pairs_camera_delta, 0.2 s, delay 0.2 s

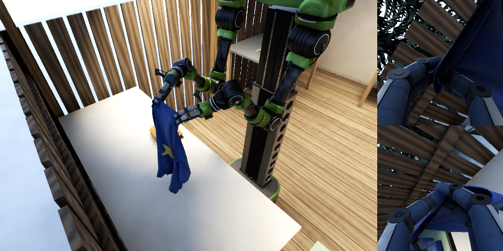R -134 -102 975, -51 83 -21, -13 16 98, 0, tips 0 -3 145, 12 2 146, -12 6 148. L -42 -23 887, -91 36 -20, -9 30 95, 0, tips 0 3 146, 12 -5 147, -12 -6 147. Base. Camera 1134, -5 -75 -66

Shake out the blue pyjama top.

R: position x=+0 y=+0 z=+0 rotation rx=-0.1 ry=+0.8 rz=-0.5 thumb thumb_x=+0 thumb_y=+25 thumb_z=-15 index index_x=+0 index_y=-17 index_z=-9 middle middle_x=+0 middle_y=-22 middle_z=-12 | L: position x=+0 y=-3 z=-2 rotation rx=-0.9 ry=+0.4 rz=-0.4 thumb thumb_x=+0 thumb_y=-26 thumb_z=-16 index index_x=+0 index_y=+21 index_z=-11 middle middle_x=+0 middle_y=+21 middle_z=-11 | base forward=+0 left=+0 turn_left=+0.0
